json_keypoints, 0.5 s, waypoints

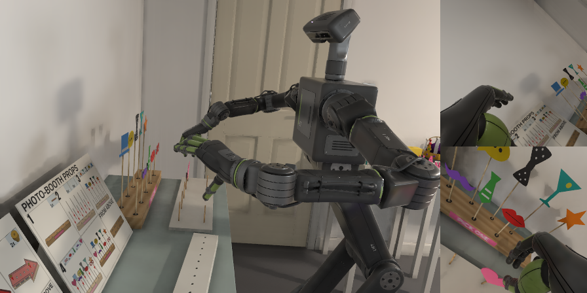R 476 -339 936, 6 -1 -100, 100 -4 6, 17, tips 15 31 124, 24 63 126, 7 63 126, -10 40 66, -21 39 59. L 446 423 1107, 55 -56 -62, -43 44 -79, 96, tips 15 12 123, 21 -106 124, 4 -106 125, -13 -107 122, -28 -104 102. Base. Camera 452 1234 1371, -6 -97 -24, -100 5 8
{"right": {"points": [469.8, -338.6, 1055.7, 457.9, -338.8, 934.8, 495.1, -340.1, 936.9], "thumb": [14.8, 30.8, 124.3], "index": [24.0, 62.9, 125.8], "middle": [6.5, 63.3, 125.7], "ring": [-9.7, 40.2, 65.9], "little": [-21.1, 39.2, 59.3]}, "left": {"points": [380.3, 490.2, 1181.1, 421.0, 448.1, 1061.4, 471.4, 397.2, 1152.6], "thumb": [15.0, 12.0, 123.1], "index": [21.1, -105.7, 124.2], "middle": [4.0, -106.2, 125.3], "ring": [-12.5, -106.9, 121.5], "little": [-28.1, -104.4, 102.2]}, "base": [0.0, 0.0, 0.000]}

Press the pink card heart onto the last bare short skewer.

{"right": {"points": [468.7, -340.3, 994.8, 456.8, -340.5, 874.0, 494.0, -341.8, 876.1], "thumb": [14.8, 30.4, 124.3], "index": [24.0, 62.8, 125.9], "middle": [6.5, 63.9, 125.8], "little": [-21.6, 39.2, 58.7]}, "left": {"points": [380.2, 490.1, 1181.1, 420.9, 448.1, 1061.3, 471.4, 397.1, 1152.5]}, "base": [0.0, -0.1, -0.001]}
